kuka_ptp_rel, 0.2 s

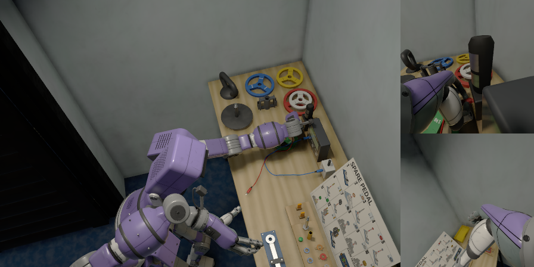R joints 35 145 39 116 119 -62 126, 383 -128 1464, 58 53 -62, 63 -77 -7, 96, tips 15 -12 123, 21 106 124, 4 106 125, -13 107 122. L joints 50 34 10 61 -17 -80 105, 491 642 891, 37 23 -90, 50 -86 -1, 0, tips 16 -35 106, 18 -56 108, 7 -45 63, -10 -43 56. Torso joints 479. Base. Camera 484 -520 2575, -23 51 -83, 96 24 -13

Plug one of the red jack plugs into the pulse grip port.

R: PTP_REL {A1 -0.08, A2 0.08, A3 0.02, A4 -0.05, A5 0.00, A6 0.03, A7 0.01}
L: PTP_REL {A1 0.10, A2 0.00, A3 -0.03, A4 -0.18, A5 -0.01, A6 0.09, A7 0.01}
L: GRIP(2.3)
L: SET_thumb({thumb_x -1.6, thumb_y 8.9, thumb_z 3.8})
L: SET_index({index_x -1.6, index_y -9.2, index_z 4.0})
